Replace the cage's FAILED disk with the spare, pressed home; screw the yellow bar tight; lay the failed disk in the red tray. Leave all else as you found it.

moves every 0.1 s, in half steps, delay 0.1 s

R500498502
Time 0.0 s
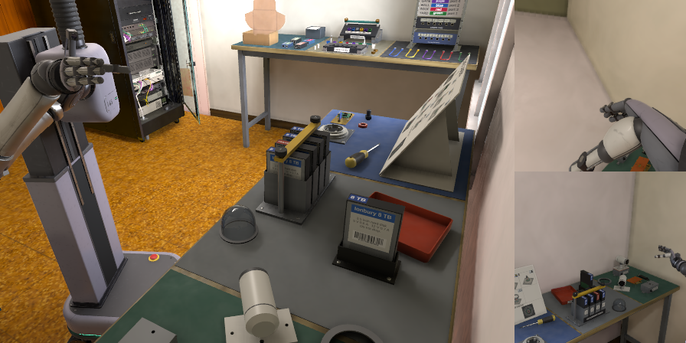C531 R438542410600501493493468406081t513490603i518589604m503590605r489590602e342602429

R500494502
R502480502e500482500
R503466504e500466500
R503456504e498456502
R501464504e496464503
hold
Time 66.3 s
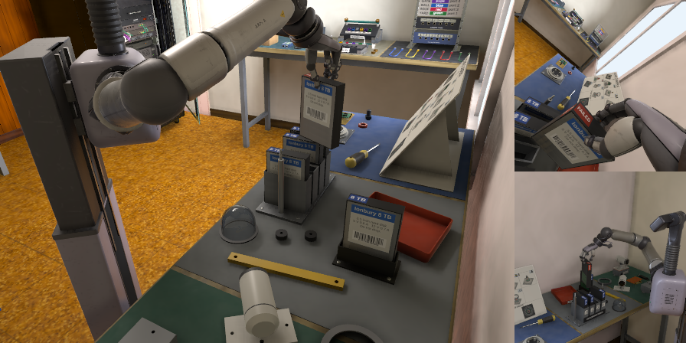C531 R536562446509599507581489557020t513524604i521557606m505557605r492537547e465543377

R588534457496588502500e533476536
R585546461497588503500
R584558462497588503500
R583564464499586503500i498486495m499483492
R577572467499586503500
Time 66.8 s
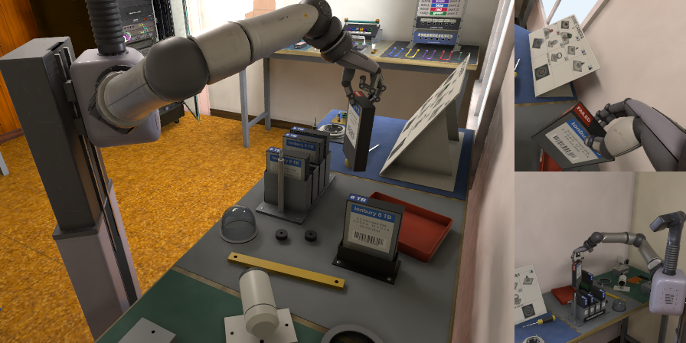C531 R555571436508600500600492497020t513524604i521557606m505557605r492537547e472537385

R572578471499584503500
R560578476499578503500e564514577
R545574483498568501500
R528560488498552501500i498487496
R513544494500536500500
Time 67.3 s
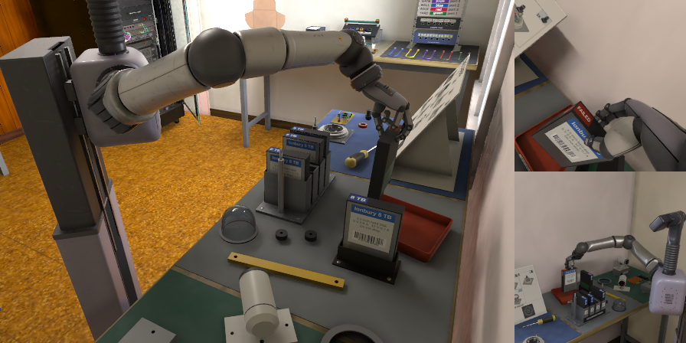C531 R569588430504600496583495444020t513524604i522557605m505557605r492537547e484537400

R504522498500520500500
R498506501500510500500
hold
hold
hold
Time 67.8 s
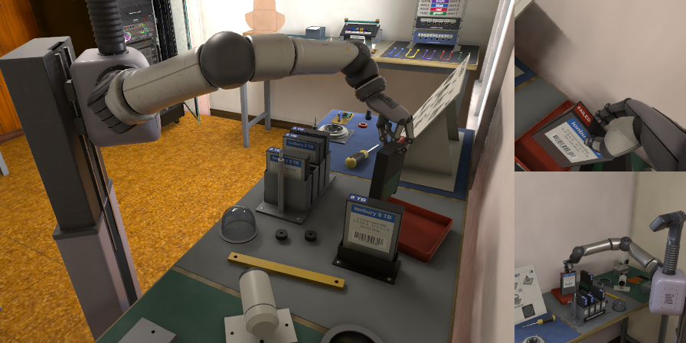C531 R571593430503600496575495434020t514524604i522557605m506557605r492537547e488540405

hold
R494494502
R494492502
hold
hold
hold
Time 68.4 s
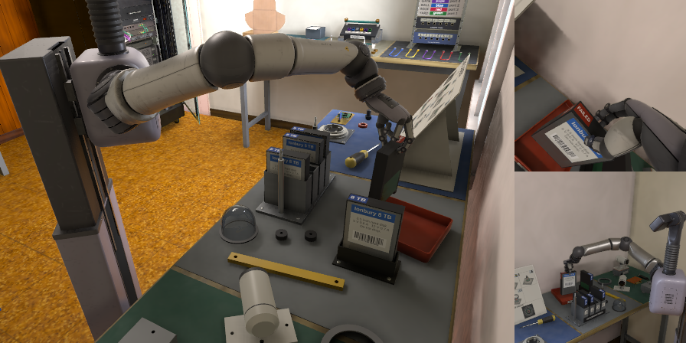C531 R571593430503600496575495434020t514524604i522557605m506557605r492537547e488539405

R494494502
R493494503 B501500500
R488494503 B503499500
R483494505 B506497500
R478494505t505532484 B508496500
R474496505 B510495500
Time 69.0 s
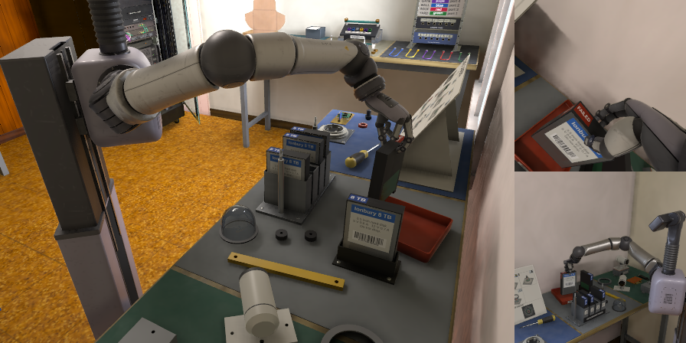C531 R571592430503600496575495434020t514524604i522557605m506557605r492537547e489539404

R468494507 B512495500
R463494510 B514495500
R461494510 B514494500
R459494511 B514494500
R457494508 B514494500
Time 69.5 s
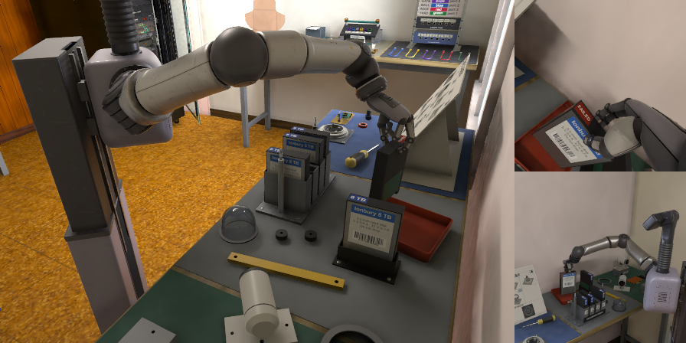C531 R571593430503600496575495434020t515524604i522557605m505557605r492537547e493537400

R460492509e488500481 B513494500
R463494510 B512494500
R466494508 B511495500
R470494506 B509497500
R476494506 B507498500
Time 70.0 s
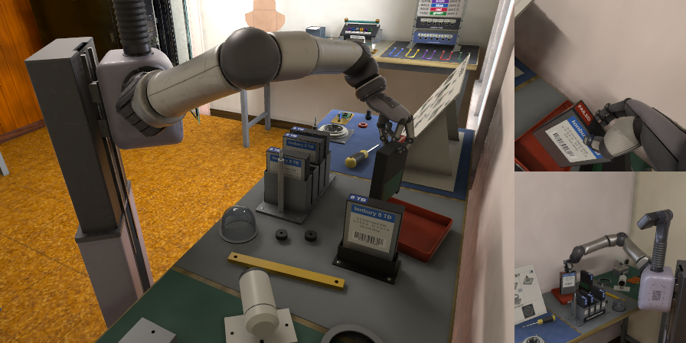C531 R571592429503600496575495434020t515524604i522557605m505557605r492537547e498537394

R483494505 B504498500
R489494505
hold
hold
hold
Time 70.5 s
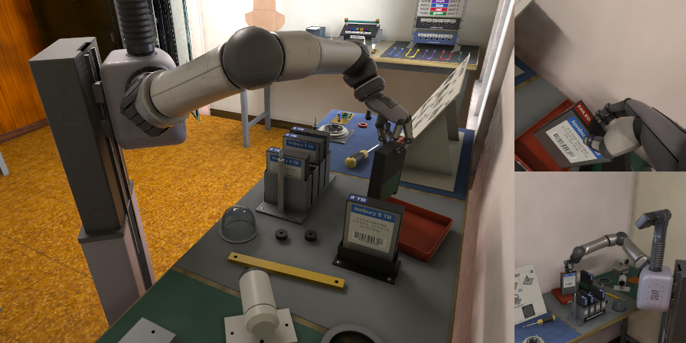C531 R570593429503600496575495434020t515524604i522557605m505557605r492537547e499536393

hold
hold
hold
R492508501501496502500
R486522502502494506500t502532483m498484493
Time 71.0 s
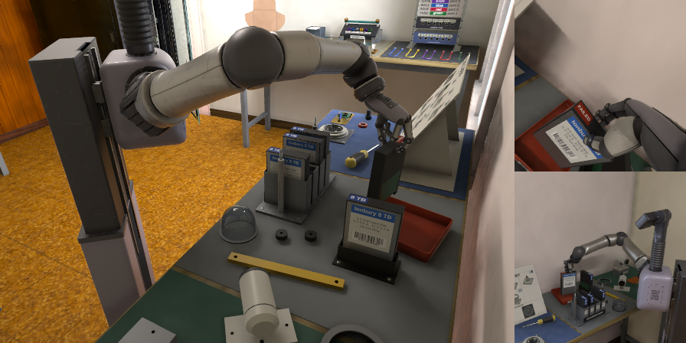C531 R570593430503600496575495434020t515524604i522557605m505557605r492537547e499536393

R483536501503492507500
R483538501504492509500
R486536502503492507500t502532484m501486494
R489530505503496507500
R493524505504498505500
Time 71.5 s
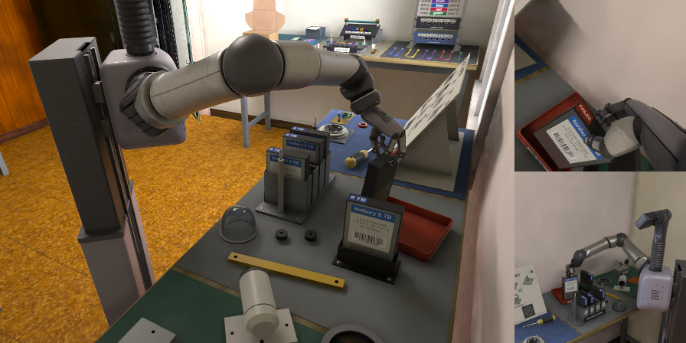C531 R567601430498600498579501438020t515525604i521558606m504557605r492537547e499538391

R495520504504500505500i498485496m500484494
R494512502
R496504502
hold
hold
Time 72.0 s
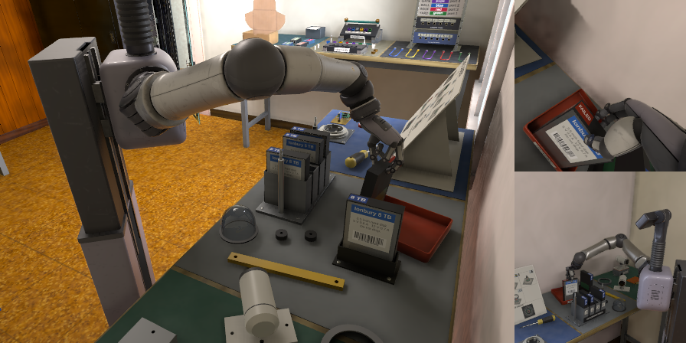C531 R567605430495600500579504439020t515525604i522558606m504557605r492537547e499540391

R499498498503502501500t501528487i498487497m500485494
R503500497505504502500t500523490i498489497m500488495
R506500493508506503500t499520492i498490497m500490496
R506502493509506505500t499517494i498491498m500491497
R508504492509504507500t499515495i499493498m500492497
R509508490511504510500t499514496m500493498
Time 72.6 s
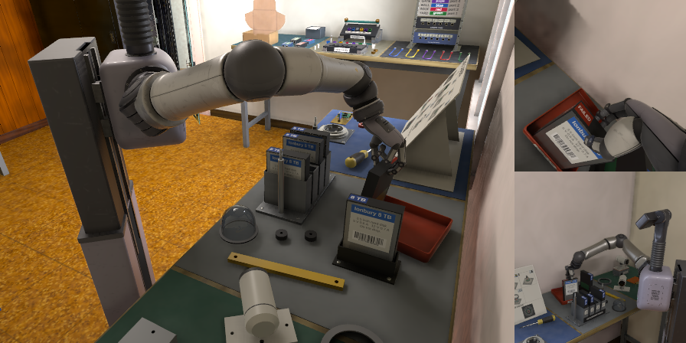C531 R568605429494600504577507437021t514524604i521557606m504557605r492537547e499541391

R512512488515502515500t500513496
R515518485517502519500i499494499m500494498
R521522482520500522500t500512496i499495499
R524526479523500527500m500495499
R531532471526500535500t500511497
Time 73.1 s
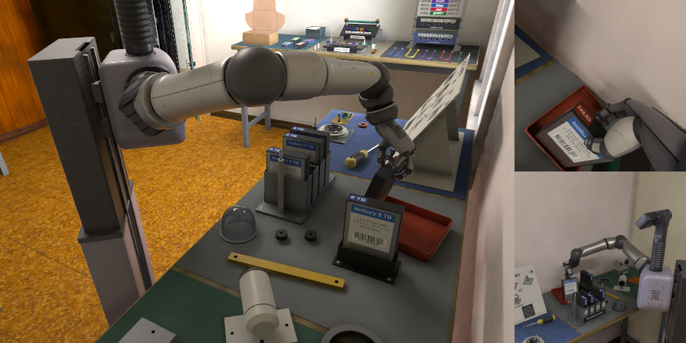C531 R571606427484598515574522437021t513523604i521557605m505557605r492537547e500543390

R539538465529500537500
R544540466527500532500m500494498
R540542467520500522500
R534548472512500512500
R527552477
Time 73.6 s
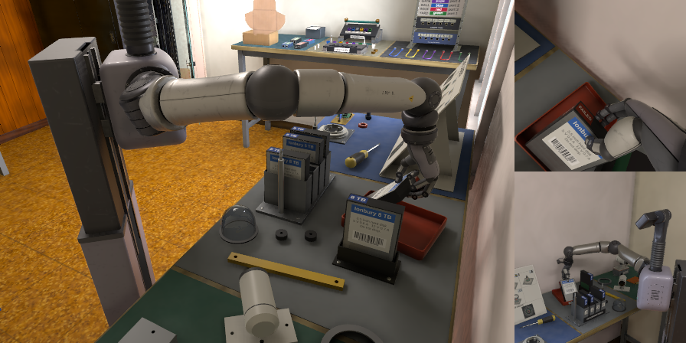C531 R579613420462586533565550444022t513525603i521558606m505559606r492537547e507552397

R522558482
R518560486
R511560491t501507499m500490496
R505556496t501505499i499492498m500492497
R500544500t501504499i500496499m500497499e501528497
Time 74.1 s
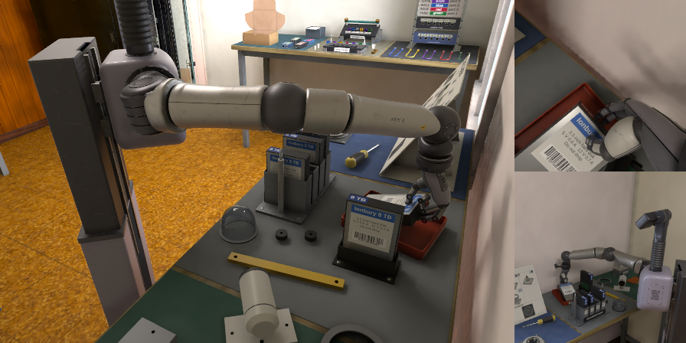C531 R583624416459584536563555446025t512524602i522562606m505561607r492537547e512561404

R497530503t501503500i500501500m500501500e499516492
R496520506t501502500i500501500m500502500
R494514507t501503500i499498500m500500499
R494512507t501501500i499498500m500500499
R493508505t501498500i499501499m500502498r500500501
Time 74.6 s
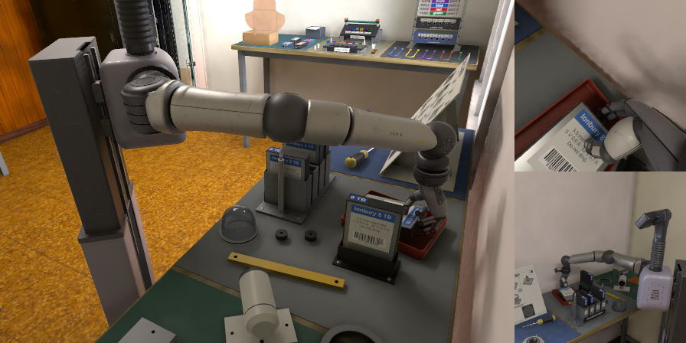C531 R583631416458584536563555445035t512520603i522568607m505567608r492537547e512565404

R495506504t501486501i498508498m500509496r500499504
R497502503t501480501i498509498m500509496r500497505
Rt501479501i498507498m500509496r500498506
Rt500492501r500499505
Rt500501500
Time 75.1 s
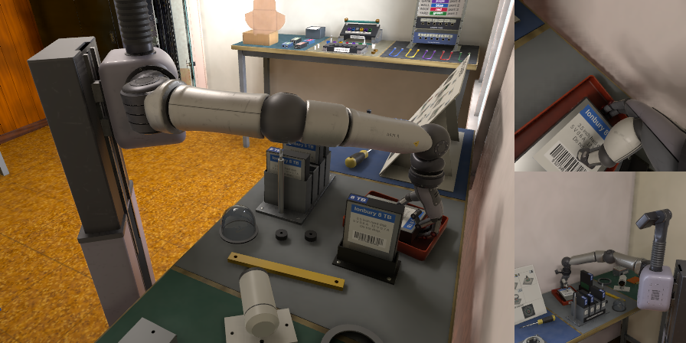C531 R582633417460585535564553445062t513503604i520578605m505577605r492534552e512565403

Rt500502500i499502500m500503499r500500502
Ri499501501
R500496500t500496500i499503501m501504500
R500496500499500498500i499504501m501504501
R500496500497498497500t500497500i500504500
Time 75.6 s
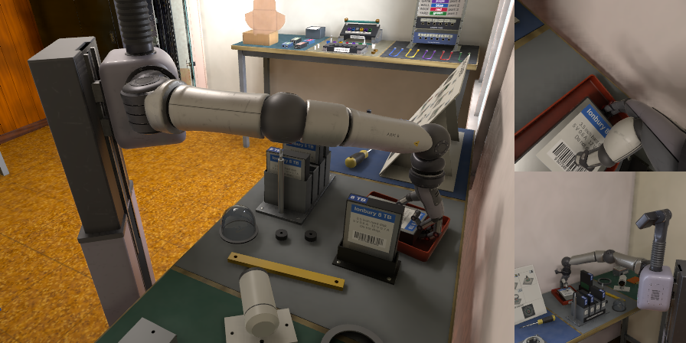C531 R582633417460585535564553445068t513500604i519580605m505581604r492534555e512565403

R500498500496498495500t500496500i500506499m500505500
R498498501495500493500t500496500i501507499m500505500
R498496501495500493500t500495500i501507499m500508500
R498494501495500493500i501506499
Rt500498500i501502499
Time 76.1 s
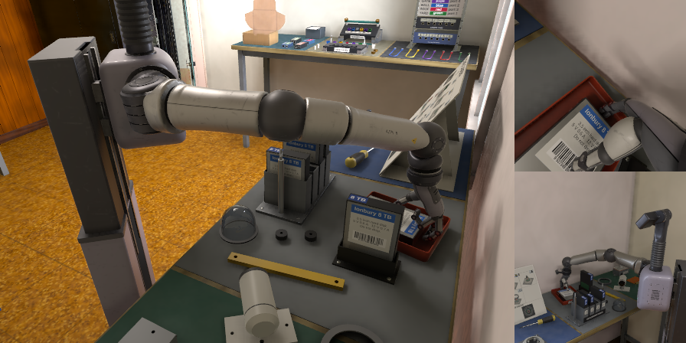C531 R583632416464588531567548443081t513493604i520589604m506587605r492534555e511563401

Ri500498501
Ri500497501m500502500
Ri500497501m500501500
hold
Rm500499500
hold
Rm500499500
